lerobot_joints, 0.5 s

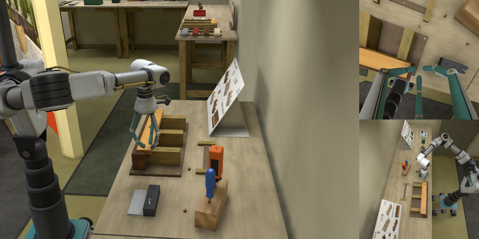R joints 120 39 -116 96 -71 80 -25, 523 -127 146, 0 0 -100, -24 -97 0, 24, tips 0 -18 199, 16 9 199, -16 9 199. Torso joints 331. Base. Camera 699 -1232 815, -5 89 -45, 100 4 -2
{"j1.pos": 119.6, "j2.pos": 38.9, "j3.pos": -115.6, "j4.pos": 96.4, "j5.pos": -70.6, "j6.pos": 80.0, "j7.pos": -25.0, "grip.pos": 13, "thumb_x.pos": 0.0, "thumb_y.pos": -18.1, "thumb_z.pos": 199.3, "index_x.pos": 16.1, "index_y.pos": 8.8, "index_z.pos": 199.1, "middle_x.pos": -15.7, "middle_y.pos": 9.0, "middle_z.pos": 199.4, "t1.pos": 330.9, "forward.pos": 0.0, "left.pos": 0.0, "turn_left.pos": 0.0}

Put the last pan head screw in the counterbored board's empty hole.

{"j1.pos": 119.2, "j2.pos": 53.1, "j3.pos": -119.1, "j4.pos": 93.8, "j5.pos": -75.3, "j6.pos": 82.1, "j7.pos": -37.8, "grip.pos": 14, "thumb_x.pos": 0.0, "thumb_y.pos": -17.9, "thumb_z.pos": 199.3, "index_x.pos": 15.9, "index_y.pos": 8.6, "index_z.pos": 199.1, "middle_x.pos": -15.7, "middle_y.pos": 9.2, "middle_z.pos": 199.4, "t1.pos": 330.9, "forward.pos": 0.0, "left.pos": 0.0, "turn_left.pos": 0.0}
